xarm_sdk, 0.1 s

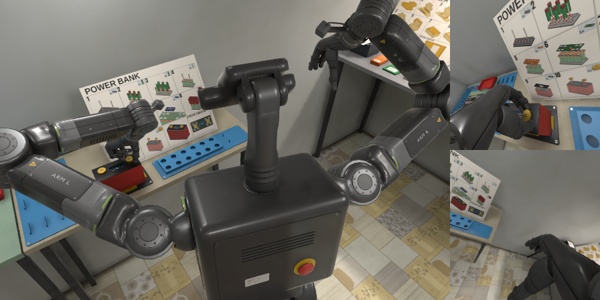R 360 -300 338, 0 0 -100, 100 0 0, 96, tips 15 -12 123, 21 106 124, 4 106 125, -13 107 122, -28 104 102. L 440 281 104, 0 0 -100, -64 -77 0, 21, tips 16 -29 125, 23 -64 125, 7 -65 126, -10 -40 66, -21 -39 60. Base. Camera -308 160 761, 71 -18 -67, -27 -96 -2
right.set_servo_cartesian([360.3, -299.8, 338.3, -179.9, -0.2, 90.0])
right.set_gripper_position(850)
right.move_thumb(14.9, -12.0, 123.1)
right.move_index(21.1, 105.7, 124.2)
right.move_middle(3.9, 106.3, 125.3)
right.move_ring(-12.5, 106.7, 121.6)
right.move_little(-28.1, 104.4, 102.2)
left.set_servo_cartesian([439.5, 280.9, 103.9, 179.9, 0.2, -39.5])
left.set_gripper_position(182)
left.move_thumb(16.3, -28.6, 124.8)
left.move_index(23.2, -63.8, 125.4)
left.move_middle(6.6, -64.5, 125.6)
left.move_ring(-10.0, -40.5, 65.9)
left.move_little(-21.1, -38.9, 59.6)
base.move(0.0, 0.0, 0.0)

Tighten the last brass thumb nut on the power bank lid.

right.set_servo_cartesian([359.5, -298.5, 339.2, -179.9, -0.2, 90.0])
left.set_servo_cartesian([439.1, 282.0, 103.2, 179.9, 0.2, -69.3])
left.set_gripper_position(18)
left.move_thumb(16.2, -48.2, 118.3)
left.move_index(22.8, -56.4, 123.0)
left.move_middle(5.6, -54.5, 121.6)
left.move_ring(-10.0, -40.4, 64.4)
left.move_little(-20.9, -39.1, 59.2)
